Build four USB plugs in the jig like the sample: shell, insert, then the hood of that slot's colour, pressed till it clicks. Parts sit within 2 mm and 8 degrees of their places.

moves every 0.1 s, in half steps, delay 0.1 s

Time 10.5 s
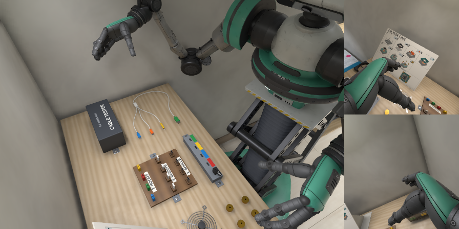C546 R456598407497547412400500503096t515488623i521606624m504606625r487607622l472604602e522650468 L546613299424560524526495596096t515512623i521394624m504394625r487393622l472396602e642651315

hold
B497502500
B489508500
B479516500
B470524500
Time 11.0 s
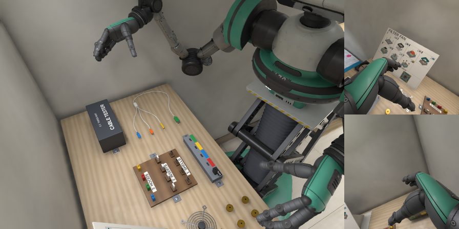C546 R459599408498547412400501503096t515488623i521606624m504606625r487607622l472604602e527650468 L549614299424561524526495596096t515512623i521394624m504394625r487393622l472396602e647651315

B465528500
B462530500
B463529500
B468525499
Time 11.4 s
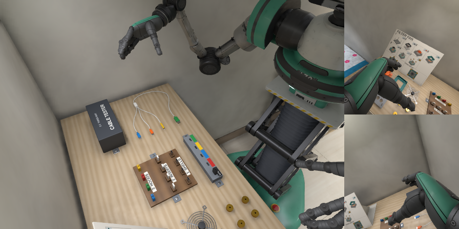C546 R479598408497547412400500503096t515488623i521606624m504606625r487607622l472604602e541650468 L569613299424560524526495596096t515512623i521394624m504394625r487393622l472396602e662651315

B476519499
B485511500
hold
hold
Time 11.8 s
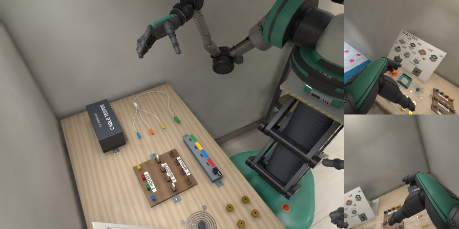C546 R491597408497547412400500503096t515488623i521606624m504606625r487607622l472604602e556650468 L581613299424560524526495596096t515512623i521394624m504394625r487393622l472396602e676651316

hold
hold
hold
hold
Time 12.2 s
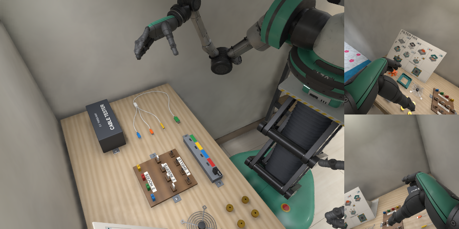C546 R489598408497547412400500503096t515488623i521606624m504606625r487607622l472604602e555650468 L579613299424560524527495596096t515512623i521394624m504394625r487393622l472396602e675651316

hold
hold
hold
hold
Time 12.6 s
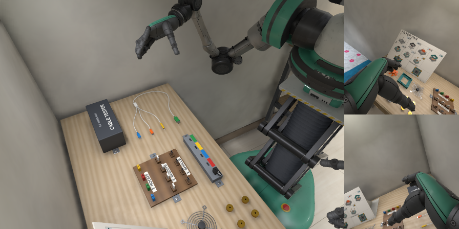C546 R489598408497547412400500503096t515488623i521606624m504606625r487607622l472604602e555650468 L579613299424560524527495596096t515512623i521394624m504394625r487393622l472396602e675651316

hold
Ri499500500m500496500
Ri497500500m500476497r500484501l500495502
Ri496500500m501450480r500456492l502471507
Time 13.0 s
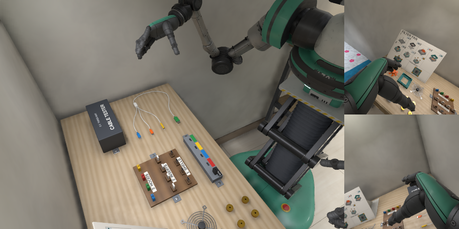C546 R489598408497547412400500503096t515488623i520606624m504598625r487602622l472603603e555650468 L579613299424560524527495596096t515512623i521394624m504394625r487393622l472396602e675651315

Ri495500500m502446456r502439465l506443491
Rm502467457r503454448l507443463
Rm501489475l504469455
Rl500493469
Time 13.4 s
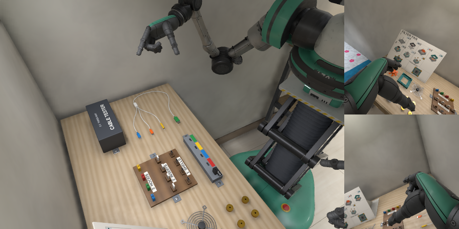C546 R490598408497547412400500503072t515488623i515605624m506545581r490540579l479539581e555650468 L579613299424560524527495596096t515512623i521394624m504394625r487393622l472396602e675651315

Rm500499495l500500490
Rt500501500i500496501r500501496l501500495
R503512491502496500500t500506502i500488502r500501496
R504530477506492501500t500511501i500483501
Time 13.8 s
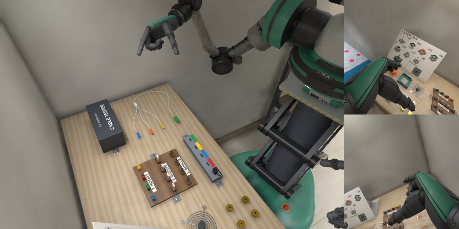C546 R490599407498547412400500502067t515490624i515600625m506544574r490540567l479539560e556650468 L579613299424560524527495596096t515512623i521394624m504394625r487393622l472396602e675651316

R505552460509488503500t500515501i500486501
R507568448513484504500i500489500
R510578441515482503500t500510500i500488500
R510580441515480503500t500511500i500489500
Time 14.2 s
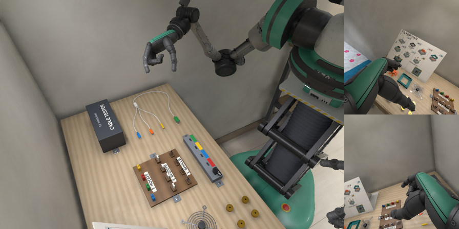C546 R491612397507555417400498491043t515505625i515582626m506544574r490540566l479539559e560653468 L579614299424560524526495596096t515512623i521394624m504394625r487393622l472396602e675651316

R510580441514480501500t500511500i500488500
R509580439514482501500t500510500i500488500
R509580439515482503500t500509500i500488500
R509580439515480503500t500509500i500494500
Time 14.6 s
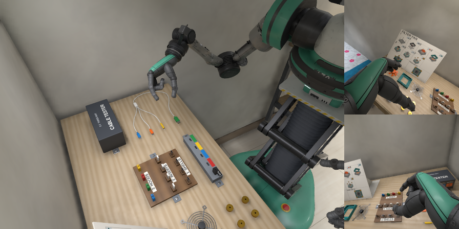C546 R493628387516563424402499479024t515517625i515569626m506543574r490540566l479539559e562654467 L579613299424560524526495596096t515512623i521394624m504394625r487393622l472396602e675651316

R510580441515480503500t500511500i500496500
R509580446517478503500t500505500i500497500
R506578456513484504500t500504499i501493498m500500499r500500499l500501499
R505576471t500503500i500499500m500500501r499500500l500501500
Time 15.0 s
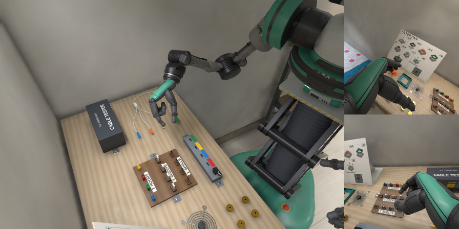C546 R495647374526572435407500463010t515527625i516561625m506543574r490540566l479539559e561655464 L579614299424560524526495596096t515512623i521394624m504394625r487393622l472396602e675651316

R505568485t500503499i500499499m500500501r499500500
R505556493500500500500t499500500i499503500r500500501l500500501
R502534498t500502500
R500516500
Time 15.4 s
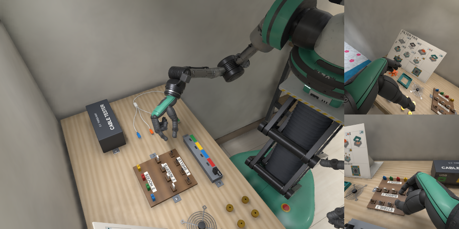C546 R496659372526572436407500462009t515529624i515562625m506544575r490540567l479539560e566657464 L579613299424560524527495596096t515512623i521394624m504394625r487393622l472396602e675651316

Rt500502500
Rm500500499r500500499
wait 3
R500496500
hold
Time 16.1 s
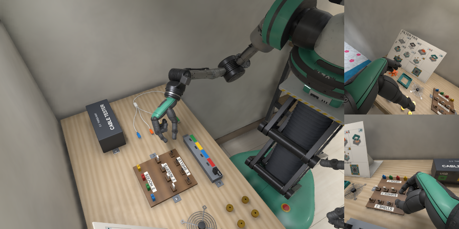C546 R496660372526572436407500462007t515531624i515562625m506544574r490540566l479539560e566658464 L579614299424560524527495596096t515512623i521394624m504394625r487393622l472396602e675651316

hold
hold
R503524493
R505546485
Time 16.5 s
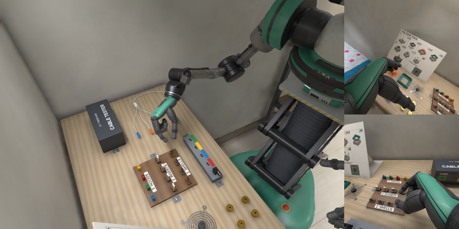C546 R496661371526572436407500462007t515531624i515562625m506544574r490540566l479539560e566658464 L579613299424560524527495596096t515512623i521394624m504394625r487393622l472396602e675651316

R507558484
R504556491
R503548495
R502536500
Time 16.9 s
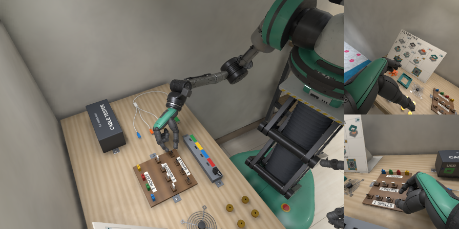C546 R497673369526572436407500462007t515531624i515562625m506544574r490540566l479539560e570660463 L579614299424560524527495596096t515512623i521394624m504394625r487393622l472396602e675651316

R500518500
R500506500
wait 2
R500500502t500505500i500497501
R500502502
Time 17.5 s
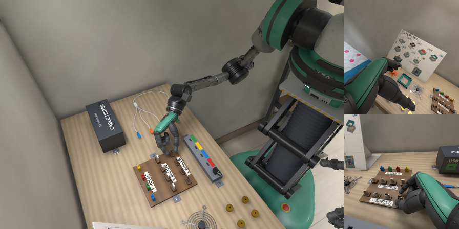C546 R497675369526572436407500462007t515531624i515562625m506544574r490540566l479539560e570660463 L579613299424560524527495596096t515512623i521394624m504394625r487393622l472396602e675651316

Rt500505500i501495500
Rt500504500i501493500
Rt500504500i501494500
Rt500504500i501494500
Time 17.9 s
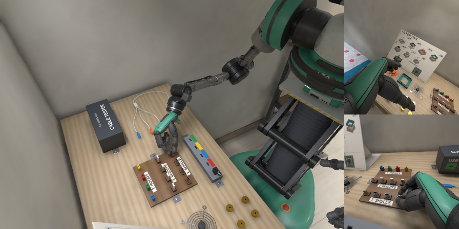C546 R497675369526572436407500462000t515537624i516557626m506544574r490540566l479539560e571660463 L579613299424560524527495596096t515512623i521394624m504394625r487393622l472396602e675651316

Rt500501500i500497499
Rt500505498i501493497m500500499r500500499l500500499
Rm500500497r500500497l500500497
Rt501507498i501493498l501500497
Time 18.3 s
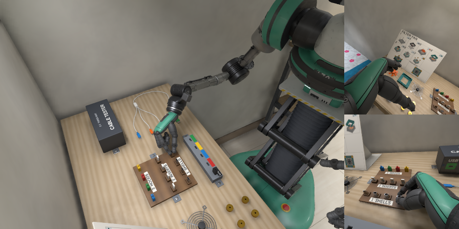C546 R497675369526572436407500462000t515537625i516554626m506544574r490540566l478539559e571660463 L579613299424560524527495596096t515512623i521394624m504394625r487393622l472396602e675651316

R500498500m500500497r500500497
R500488500m500500497r500500497l501501498
R504476499m500500497l500500498
R517464493
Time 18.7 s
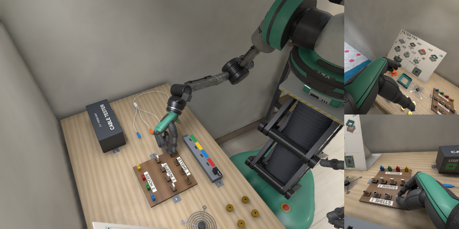C546 R497675369526572436407500462000t515538625i516553626m506544570r490540562l479540556e570660463 L579614299424560524527495596096t515512623i521394624m504394625r487393622l472396602e675651316

R534462486m500500498r500501498l500501498
R563474476
R586488468
R601496462
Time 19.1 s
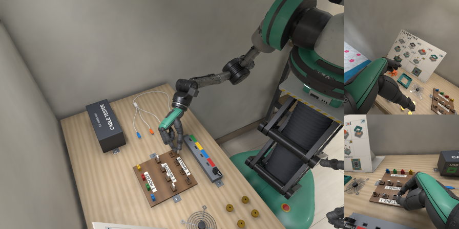C546 R504668366526572436407500463000t515538625i516553626m506544567r490541559l479541554e572661463 L579613299424560524527495596096t515512623i521394624m504394625r487393622l472396602e675651316

R600500460
R585502466
R563502476
R532500488
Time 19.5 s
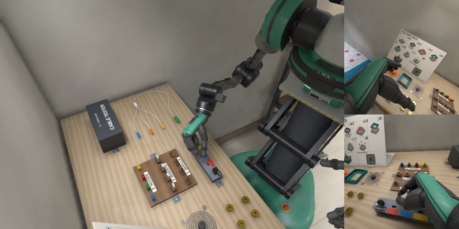C546 R526668358525572436407500463000t515538625i516553626m506544567r490541559l479541553e585665461 L579614299424560524527495596096t515512623i521394624m504394625r487393622l472396602e675651316

R511500496
hold
hold
hold
hold
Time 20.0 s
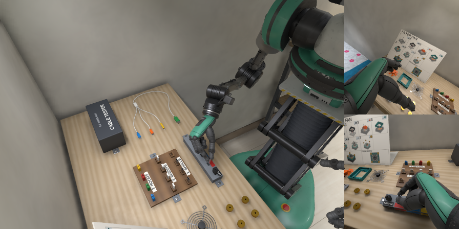C546 R528668357526572436407500462000t515538625i516553626m506544567r490541559l479541553e586665461 L579613299424560524527495596096t515512623i521394624m504394625r487393622l472396602e675651316

R500506500502500498500
R500514500502502498500
R500516498504504497500
R500516500
R500512500502502498500
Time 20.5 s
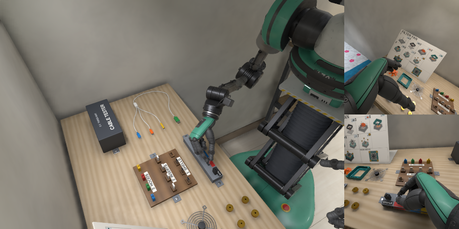C546 R528671357526573437407502464000t515538625i516553626m506544567r490541559l479541553e587665461 L579614299424560524527495596096t515512623i521394624m504394625r487393622l472396602e675651316

R500512500
R500512500
R500514500
hold
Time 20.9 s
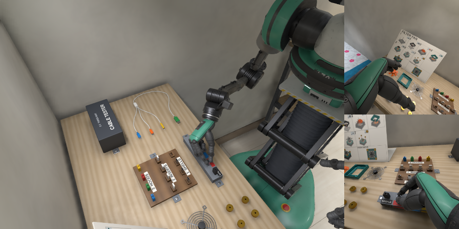C546 R528674357526573437406503465000t515538625i516553626m506544567r490541559l479541553e588665461 L579613299424560524527495596096t515512623i521394624m504394625r487393622l472396602e675651316

hold
R500500500
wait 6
Rt500503499i500497499
Rt500499500i500499500
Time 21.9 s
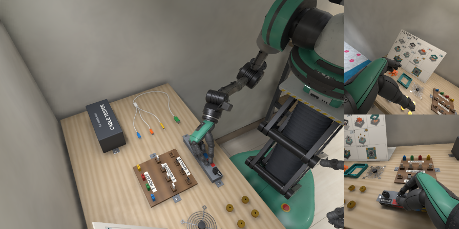C546 R528675357526573437407503465000t515538625i516553626m506544567r490541559l479541553e588665461 L579613299424560524527495596096t515512623i521394624m504394625r487393622l472396602e675651316

Ri500501500
Rt500498500i500501500
Rt500498500i500502500
Rt500498500i499505500
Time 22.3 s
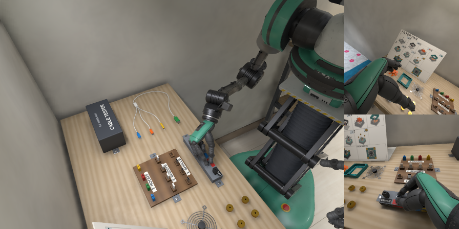C546 R528675357526573437406503465000t515535625i516553626m506544567r490541559l479541553e588665461 L579613299424560524527495596096t515512623i521394624m504394625r487393622l472396602e675651316

Rt500493500i499512499m500500503r500500502l500500502
Rt500493499i499514497m500500505r500498503
Rt500496499i499511497m500500505r500498503
Rt499501500i499504500m500500502r500499503l500500502
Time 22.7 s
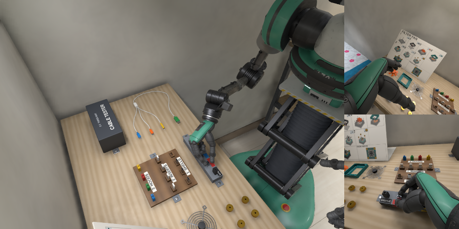C546 R528675357526573437407503465007t515530625i516560625m506544570r490540561l478541555e588665461 L579613299424560524527495596096t515512623i521394624m504394625r487393622l472396602e675651316

R500486500i500499502m500500502
R500462500t500502500i500497501m500500502
R476452502t500505499i500499500r500501502l501498503
R438462507498498502500t501508498i501495498m500500498r500501500l501499501
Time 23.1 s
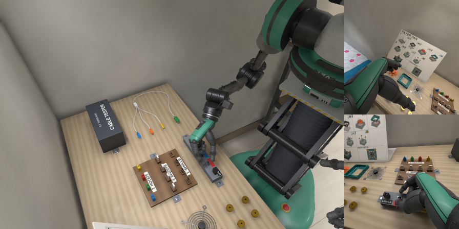C546 R528671357526573437407503465008t515531624i516564625m506543573r490539564l478541557e587665460 L579613299424560524527495596096t515512623i521394624m504394625r487393622l472396602e675651316

R408480510t500501500i500499500m500500501r500501502l500499502
R393496513496496503500t500502499i500496499m500500499r500501500l500499500
R405512513t500503499i500495499m500500497r500500497l500500498
R431530510t501505499i501494499r500500497
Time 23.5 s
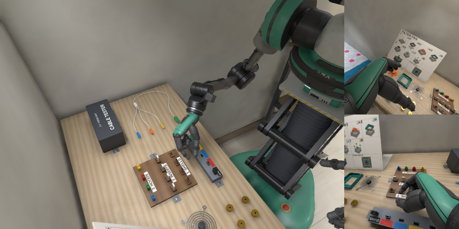C546 R511666359527573436407501463002t515535623i516561625m506543573r490540565l479539559e575662458 L579613299424560524526495596096t515512623i521394624m504394625r487393622l472396602e675651316

R462540505498500502500m500500497r500500497l501501497
R484540503t499493502i499505502m500500502r500500502l500500502
R498528500t499492502m500501503l500499503
R502514500m500501503
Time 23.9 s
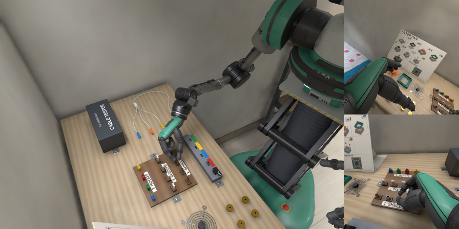C546 R501674360526572436408500462001t515536624i516559625m507543571r491540563l479539557e571661457 L579614299424560524527495596096t515512623i521394624m504394625r487393622l472396602e675651316

Rm500500502r499500502
hold
Rm500500501r500500501
Rt500506500i500495500
R500500500t500505500
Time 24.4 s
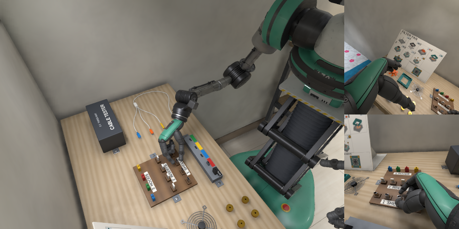C546 R501675360526572436407500462006t515532624i515562626m507544573r490540566l479539559e571661457 L579613299424560524527495596096t515512623i521394624m504394625r487393622l472396602e675651316

R500502500t500505500i501494500
Rt500505500i501494500
Ri501494500
hold
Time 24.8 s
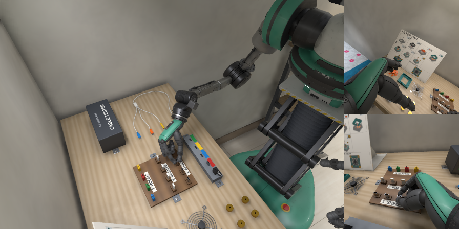C546 R501676360526572436407500462000t515538625i516555626m507544574r490540566l479539559e572661457 L579613299424560524527495596096t515512623i521394624m504394625r487393622l472396602e675651316

Rt501504498i501495498r500500499
Rt501506497i501493497m500500497r500500497l501501498
Rt501508497
Ri501493498m500500497r500500497l501500497
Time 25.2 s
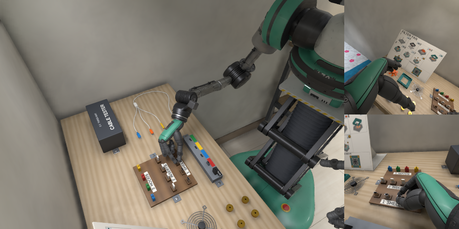C546 R501676360526572436407500462000t515538624i517553626m507544573r490540565l479539559e572661457 L579614299424560524527495596096t515512623i521394624m504394625r487393622l472396602e675651316

Rm500500497r500500497l500500498
R500492502i501492498m500500497l500500498
R500480502
R509468503m500500498r500501498l500501498
